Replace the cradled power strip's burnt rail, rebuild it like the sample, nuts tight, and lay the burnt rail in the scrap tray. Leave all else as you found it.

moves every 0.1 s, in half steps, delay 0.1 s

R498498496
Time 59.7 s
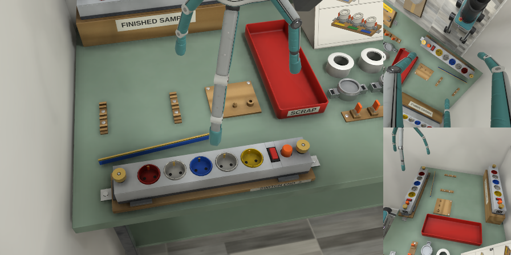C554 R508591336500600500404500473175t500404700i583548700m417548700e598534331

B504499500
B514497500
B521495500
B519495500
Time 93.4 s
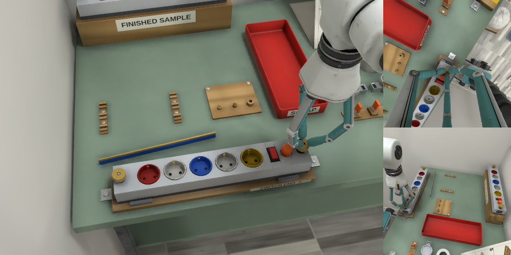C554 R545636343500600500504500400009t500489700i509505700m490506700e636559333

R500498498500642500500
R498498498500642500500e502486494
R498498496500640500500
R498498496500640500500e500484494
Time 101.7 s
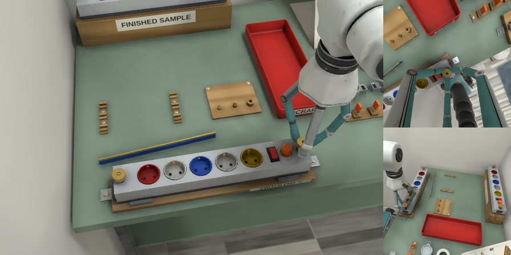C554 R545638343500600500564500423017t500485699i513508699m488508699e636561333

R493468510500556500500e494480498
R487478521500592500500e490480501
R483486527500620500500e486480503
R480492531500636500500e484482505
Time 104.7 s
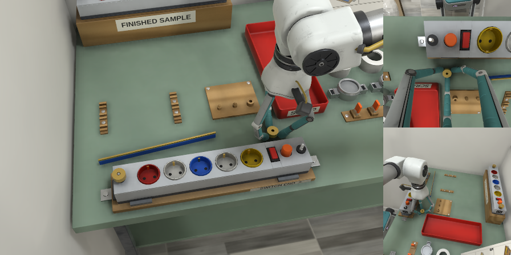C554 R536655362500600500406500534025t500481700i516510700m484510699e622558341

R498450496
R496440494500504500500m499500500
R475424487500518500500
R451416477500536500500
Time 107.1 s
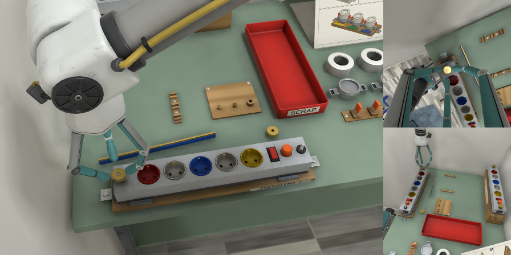C554 R462634328500600500568500574031t500478700i519511700m481511700e549530330

hold
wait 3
R500500498502516498500
R500502498502534498500
R498504498500546500500e489486485
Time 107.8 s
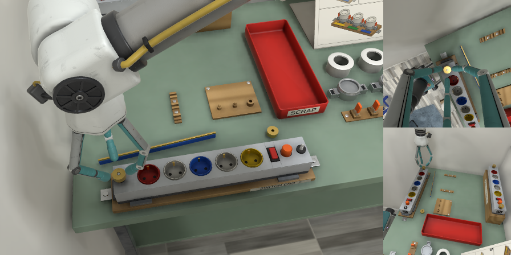C554 R462634328500600500569500572031t500478700i519511700m481511700e549530330

R498506496500548500500
R500516498500534500500
R500526498
R500530498
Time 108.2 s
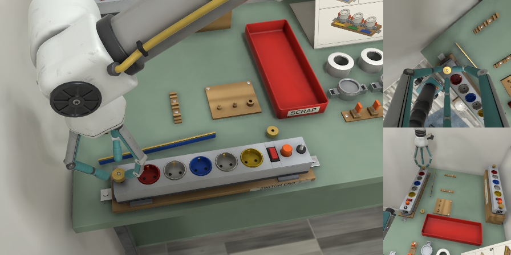C554 R462636328500600500585500553031t500478700i519511700m481511700e547528327

R500526498
R500516496
hold
R498502498
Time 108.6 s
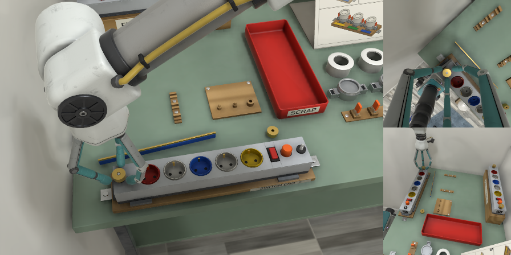C554 R462641328500600500586500550031t500478700i519511700m481511700e546530328

R498500498
hold
hold
Rt500506500i495497500m505497500
Ri491495500m509495500
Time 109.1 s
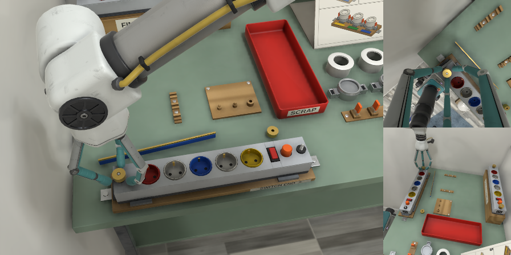C554 R462641328500600500586500551031t500478700i519511700m481511700e545530328

Rt500506500i495497500m504497500
R498498498500492500500t500501500i499500500
R498498498500454500500t500505498i494497497m505497497
R498498498500410500500t500509496i489493495m511493495e511532527
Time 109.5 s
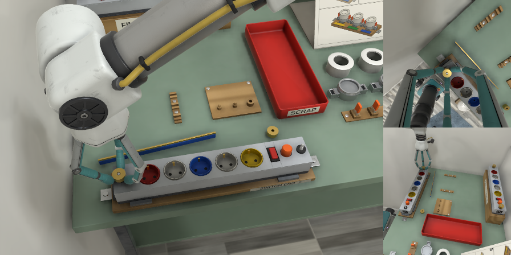C554 R462641328500600500586500551021t500483700i515509700m486508700e545530328

R500498498500378500500t500512496i486490494m516492494
R500498498500364500500
R500498498500360500500i488489495e512552535
R500496498500360500500m514493495
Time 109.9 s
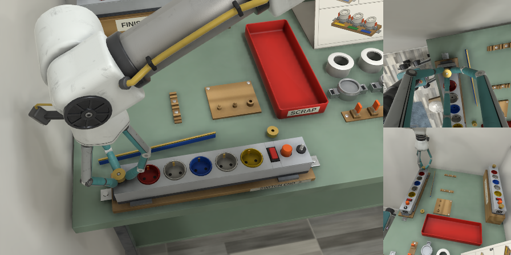C554 R462641328500600500531500595018t500485699i512509699m487508699e548538334

R500496498500360500500e511542525
R500498498500358500500
R498498498500358500500
R500498496500358500500e509542522
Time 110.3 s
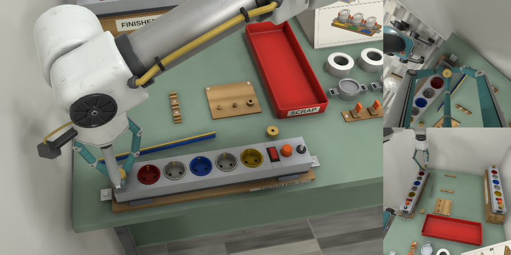C554 R462641328500600500461500592018t500484699i513508699m487508699e550543338

R500498498500358500500
R500496496500358500500e505532514
R498498496500358500500
R498498498502360500500
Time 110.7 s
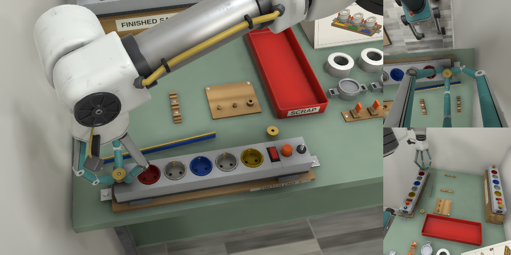C554 R462641328500600500403500523018t500485699i513508699m487508699e552551341

R500498498502360500500e503534512
R500496498502358500500
R500496498500358498500e500528508
R498498498500358498500
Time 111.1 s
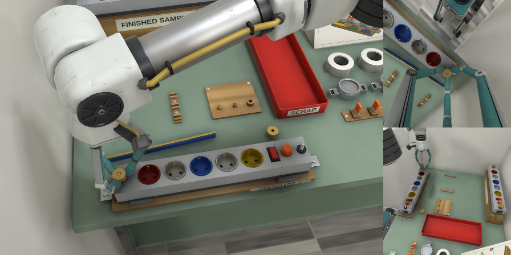C554 R462641328500600500412500453018t500485699i513508699m487508699e552556343

R498498498500358498500e498528506
R500498496500358500500i488488495
R500498496500358500500e502524506
R500498498500358500500
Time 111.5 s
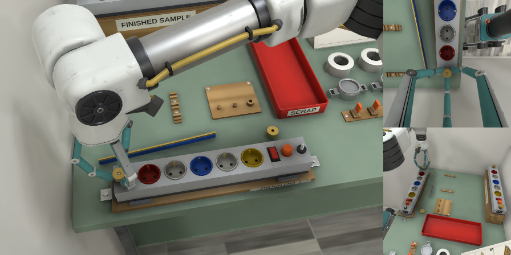C554 R462641328500600500476500403018t500485699i513508699m487508699e552561344

R498498498500358500500
R498498498500358500500e500522504
R498496498500358500500
R498496498502358500500
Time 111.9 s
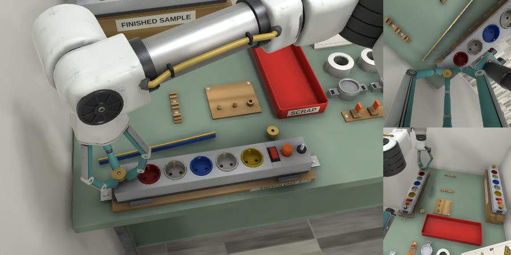C554 R462641328500600500564500423018t500485699i514508699m488508699e552565345

R498498498502358500500e502520504
R498498498500366500500
R498498498500404500500
hold
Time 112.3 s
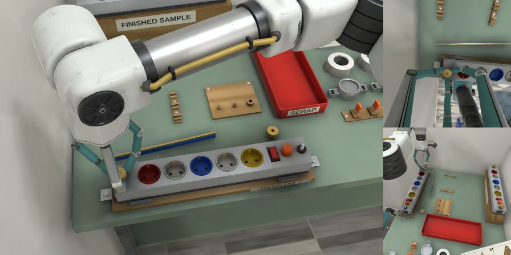C554 R462641328500600500599500484018t500485699i514508699m488508699e552568346

hold
hold
Ri487489494m512491495
hold
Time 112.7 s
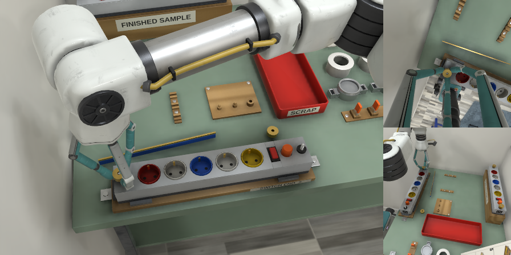C554 R462641328500600500600500506018t500485699i514508699m488508699e552569346

R498498498500500500500t500505499i493494498m506495498
Rt500501500i500500501m501500500
Rt500499500i501500500m500501500
Rt500498500i502500500m499501500
R498498496500526500500i502500499m499501499e502494500
R500498496500568500500t500497500i503501500m498501500
R500498496500606500500t500497500i503502500m497502500e502484498
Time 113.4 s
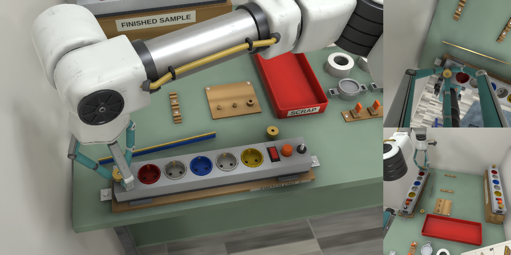C554 R462641329500600500600500503023t500482699i516509700m485510699e552569346

R500498498500628500500m497501500
R498498498500634500500t500498500
R498500498500636500500m498500500e502484498
R498500498500638500500
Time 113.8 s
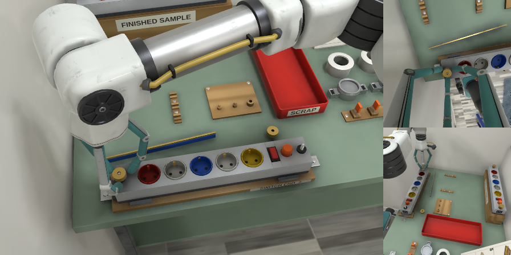C554 R462641328500600500580500440029t500479700i519511700m482511699e552566345

R500498498500638500500e500476496
R500496496500638500500
R500498498500638500500
R500498498500638500500e498478494
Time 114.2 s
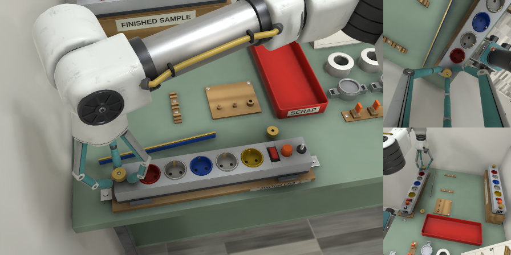C554 R462641328500600500513500401031t500478700i519511700m481511699e552562345

R498498496500636500500
R498498496500636500500e498472492
R498498498500638500500
R500498498500638500500
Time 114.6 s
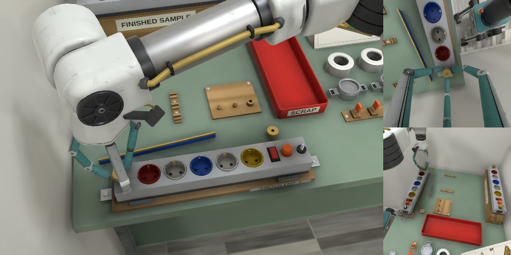C554 R462641328500600500437500422031t500478700i519511700m481511699e552558344

R500498498500638500500e497470490
R500498498500638500500
R498498498500638500500
R498500498500638500500e495470488
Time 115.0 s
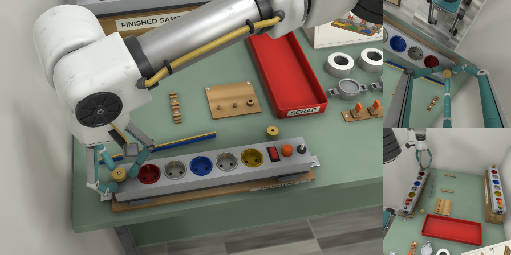C554 R462641328500600500400500492031t500478700i519511700m481511699e552553342

R500498498500636500500
R500498498500636500500
R500496496500638500500e493464482
R498498498500638500500
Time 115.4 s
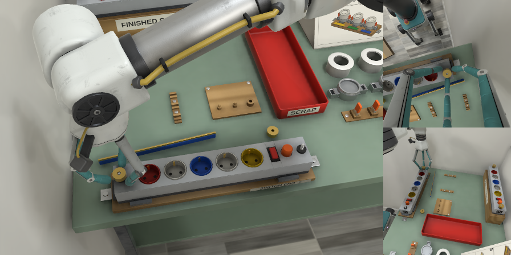C554 R462641328500600500425500566031t500478700i519511700m481511699e551547340

R498498498500638500500
R498498498500638500500e491460476
R500498498500638500500
R500498498502636500500
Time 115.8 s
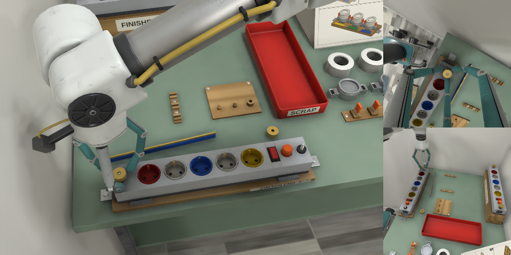C554 R462641328500600500496500600031t500478700i519511700m481511699e549541336

R500498498502636500500e484458469
R498498498502612500500
R498498498500570500500
R498498496500532500500
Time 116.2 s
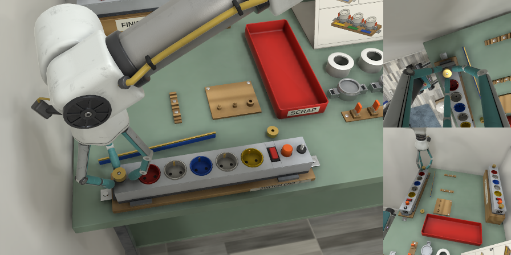C554 R462641328500600500571500570031t500478700i519511700m481511699e547533330

hold
R500498498
hold
Rt500503500i497498500m502498500
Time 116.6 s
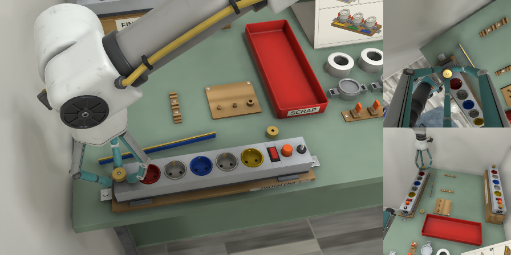C554 R462641328500600500577500564031t500478700i519511700m481511699e546532330

R500498498500498500500t500508500i495497500m507496500
Rt500505500i495497500m509495500
Rt500505500i495497500m504498500
R498500498500494500500t500502499i497498499
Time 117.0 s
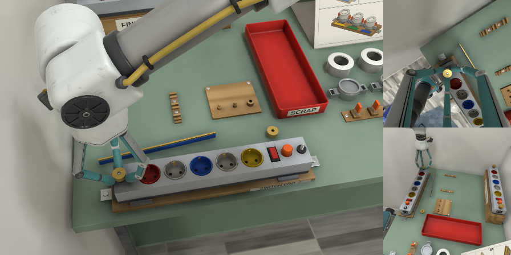C554 R462641328500600500576500564021t500484700i515509700m486509700e547532330

R498500498500456500500t500507498i492495497m507496497
R498500498500412500500t500510496i487492494m513492494e511530523
R500498498500380500500t500508498i490493496m511494496
R500498498500368500500
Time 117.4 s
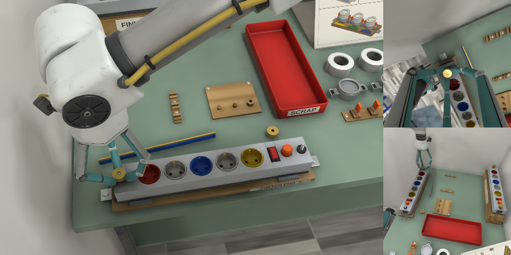C554 R462641328500600500553500584018t500485699i513509699m486507699e548536333

R498498498500364500500m510496497e510548530
R498498498500362500500t500508497i492493496
R498498498500362500500e507544524
R498498498500362500500
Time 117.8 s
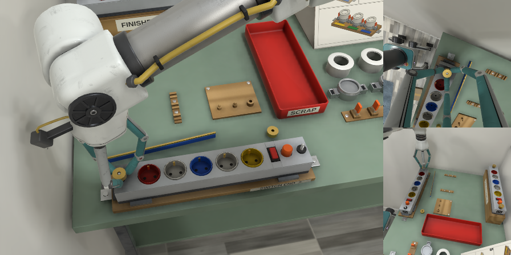C554 R462641328500600500487500599019t500485699i513509699m486508699e550542337

R498498498500362500500e507540520
R498498496500362500500
R498498496500362500500e505532514
R498498496500362500500
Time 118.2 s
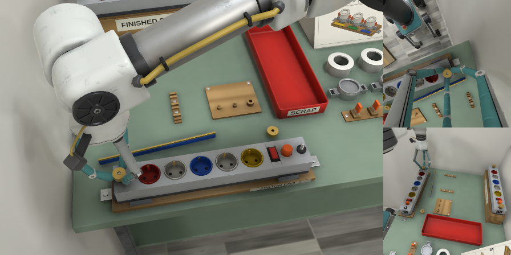C554 R462641329500600500419500559019t500485699i513508699m486508699e551549340

R500498498500362500500i492492497m512495496
R500498498500362500500e503534512
R500498498500362500500
R498498496502362500500
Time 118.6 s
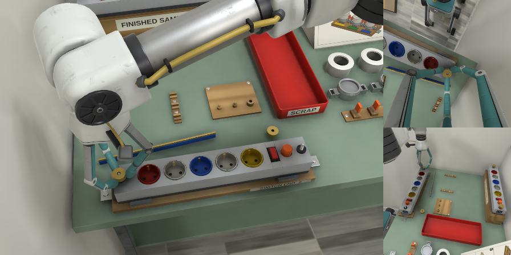C554 R462641329500600500402500482019t500485699i514508699m486508699e552554343

R500498496502360500500e500528508
R500498498500360500500
R500498498500362498500
R498498498500362498500e500526506
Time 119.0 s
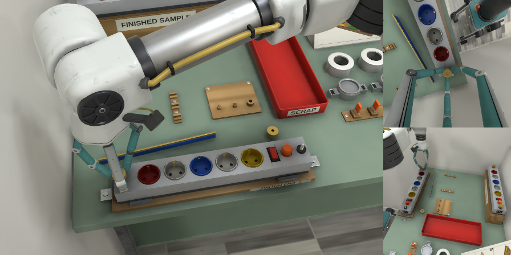C554 R462641328500600500454500411019t500485699i514508699m487508699e552560344

R500498498502362500500
R500498496500362500500e500520504
R500498498500362500500
R500498498500362500500
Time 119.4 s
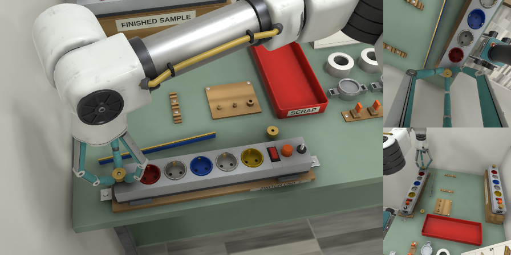C554 R462641328500600500523500403019t500485699i514508699m487508699e552563345

R500498498502362500500i490492496m512494496e500520504
R500498498502362500500t500507498i491493496m510494496
R498498498500362500500i492493497
R498498498500368500500m510495496e498516502
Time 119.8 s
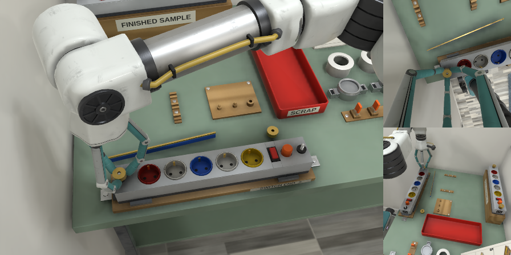C554 R462641328500600500591500459019t500485699i514508699m486508699e552568346

R498498498500406500500
hold
R498498498500482500500
hold
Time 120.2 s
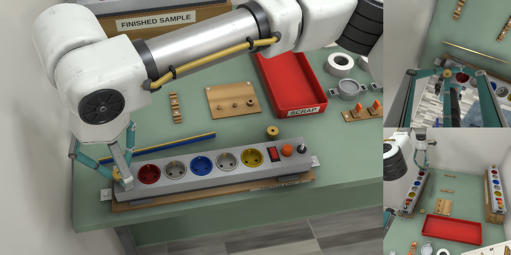C554 R462641328500600500600500508019t500485699i514508699m486508699e552569346

hold
hold
R500498498500498500500t500504499i496496498m505497498
Rt500499500i499500500m500500501
Ri501500500m499501500
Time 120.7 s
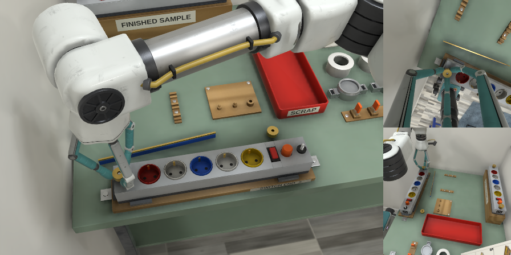C554 R462641328500600500600500509019t500485699i514508699m486508699e552569346

R498498496502508500500t500499500i502501500m499501500
R498498496502546500500t500498500i502501500m499501499
R498498496500590500500t500497500i503501500m498501500
R500498498500620500500t500497500i503502500m497502500e500486498
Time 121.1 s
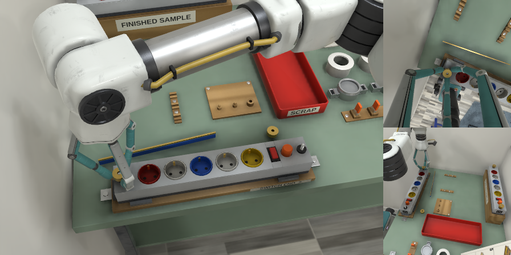C554 R462641328500600500600500502023t500483699i516509700m484509699e552568346

R500498498500634500500t500497500
R500498498500636500500e500478496
R498498496500638500500
R498498498500638500500
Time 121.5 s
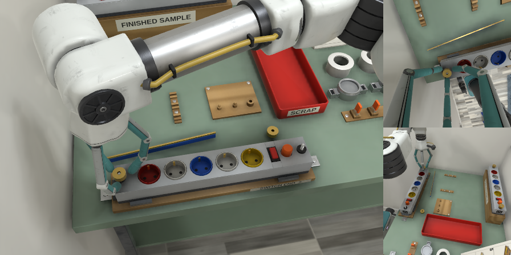C554 R462640328500600500576500435030t500479699i519511700m482511699e552566345

R498500498500638500500e498482496
R498500498500638500500
R500498498500638500500
R500498498500638500500e500476494
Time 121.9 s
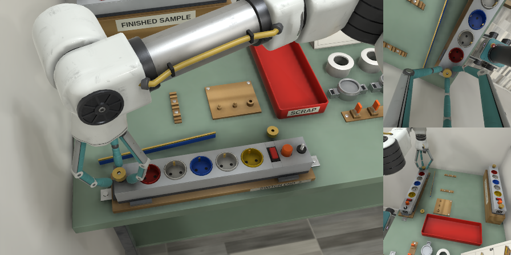C554 R462641329500600500495500400031t500478699i519511700m481511699e552562345

R500498496500638500500
R498498496500638500500
R500498496500638500500e498474492
R498498498500638500500
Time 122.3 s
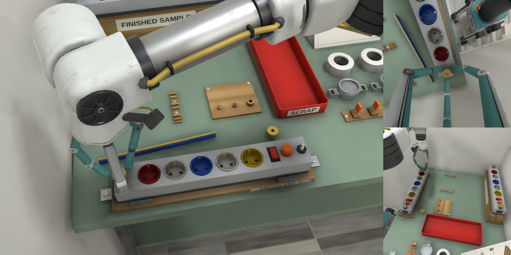C554 R462641328500600500424500435031t500478699i519511700m481511699e552557343

R500498498500638500500e497468490
R498498498500638500500
R500498500500638500500
R500498498500638500500e497468488
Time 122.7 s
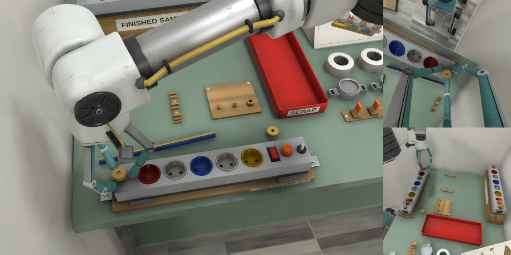C554 R462641328500600500400500500031t500478699i519511700m481511699e551553342

R500498498500638500500
R498498496500638500500
R498498498500638500500e493464482
R498498498500638500500
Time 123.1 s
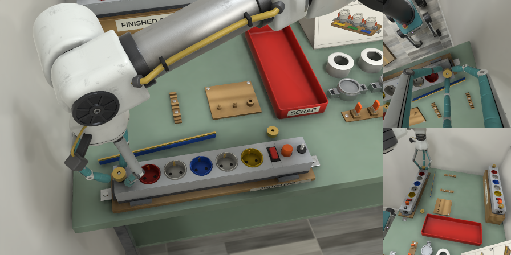C554 R462641328500600500431500573031t500478699i519511700m481511699e551547340

R500498498502638500500
R500500498502640500500e491464478
R498498498500640500500e487458473
R498498498500638500500
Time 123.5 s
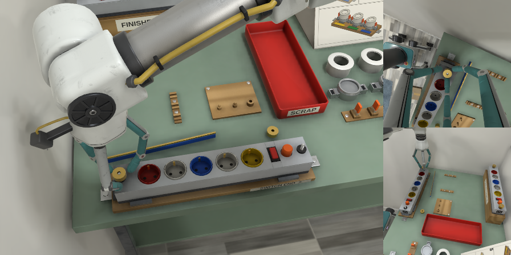C554 R462641328500600500505500600031t500478699i519511700m481511699e549541336

R500496498500630500500
R500498498502592500500
R500498498502550500500
hold
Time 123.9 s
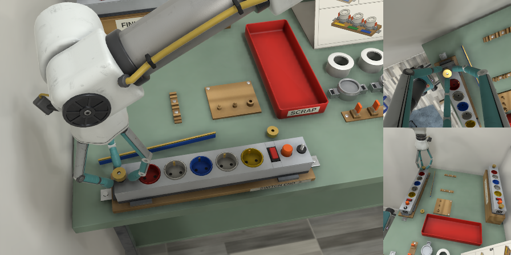C554 R462640329500600500571500570031t500478699i519511700m481511699e547534331

hold
hold
hold
R498498498500498500500t500505500i496497500m504497500
Rt500510500m509495500
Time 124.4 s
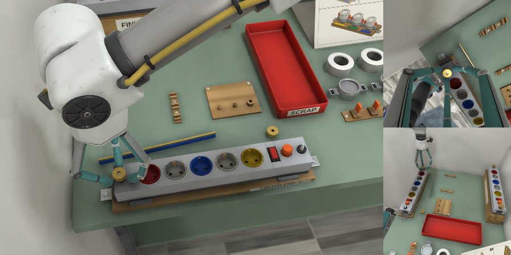C554 R462641328500600500577499564031t500478699i519511700m481511699e547533331

Rt500504500i496497500m504497500
R500498498500494500500i495497500m501500500
R500500498500456500500t500499500e505516512
R500500498500412500500t500506499i496498498m506496498
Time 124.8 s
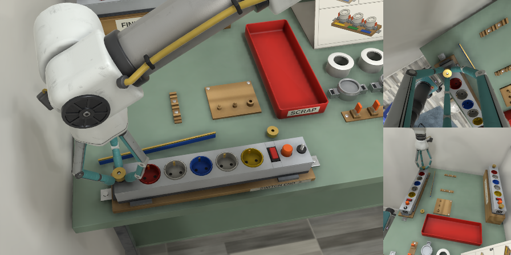C554 R462640328500600500576500565021t500483700i515508700m485508700e547533331

R500500496500380500500t500510497i492495496m512493496e512542529
R498498496500368500500i491493495
R498498498500364500500i491491496e511544527
R498498498500362500500
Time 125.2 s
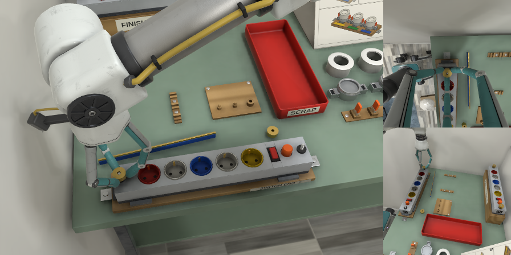C554 R462641328500600500527500596018t500485699i513510699m487508700e549539335

R498498498500362500500i492492497m511495497
R498498498500362500500m511495496e507542522
R498498498500362500500
R498498496500360500500
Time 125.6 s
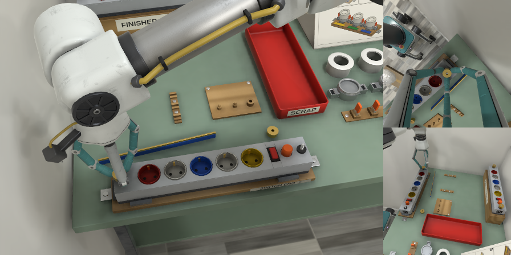C554 R462641329500600500449500586018t500484699i513509699m487507700e551546339

R500498498500360498500e501538514
R500496498500362498500
R500498498500362500500e505530512
R500498498500362500500i492491497
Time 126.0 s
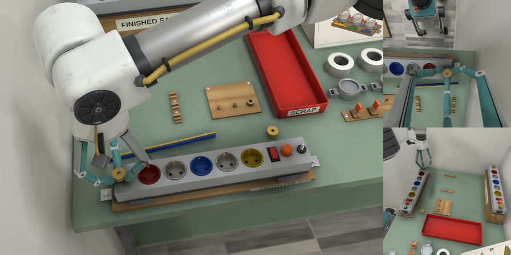C554 R462640328500600500401500512018t500485699i513509699m487508699e552554342

R500498498500362500500
R500496498502362500500e500528508
R500498496502362500500
R500498498502360500500
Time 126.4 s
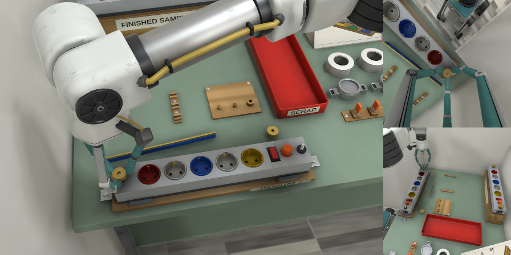C554 R462641329500600500417500444018t500485699i513509700m487508699e552558344

R500498496500360498500t500509498i490490496m512494496e500526506
R500498498500362498500t500508497i492491496m511495496
R500498498500362500500e498520504
R500498498500362500500t500510497i490490496m513493496
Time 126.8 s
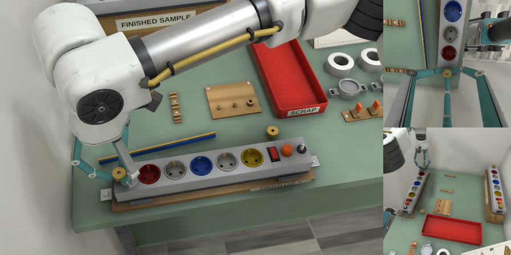C554 R462640328500600500494500400018t500485699i513508699m487508699e552563345

R500498498500360500500t500508498i492492497m510495497
R500498498500362500500t500509498i492491496m511495496e496518502
R500498498500362500500m510495496
R500498498502362500500
